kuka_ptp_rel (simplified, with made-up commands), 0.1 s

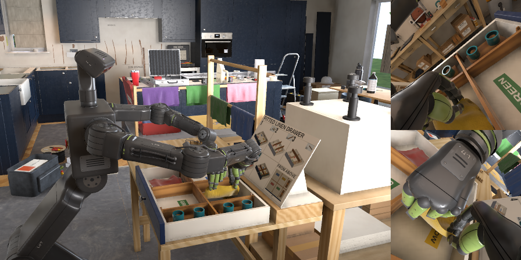R joints 78 36 -83 60 117 -69 -70, 573 -177 86, 1 2 -100, 7 100 2, 0, tips 16 31 124, 24 45 124, 7 45 125, -10 43 56, -22 42 51. L joints 86 -1 -99 63 113 -48 -39, 476 -168 86, 0 -2 -100, 6 100 -2, 0, tips 16 -34 124, 24 -50 124, 8 -47 125, -10 -43 56, -22 -42 51. Torso joints 379. Base. Camera -82 -1352 717, 36 89 -28, 93 -38 0

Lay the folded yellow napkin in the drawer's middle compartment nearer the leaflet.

R: PTP_REL {A1 -0.41, A2 0.34, A3 0.12, A4 -0.45, A5 0.14, A6 -0.16, A7 -0.92}
L: PTP_REL {A1 -1.52, A2 -0.83, A3 1.72, A4 -1.20, A5 -2.24, A6 -0.91, A7 0.25}
SET_torso({t1 -1.9})
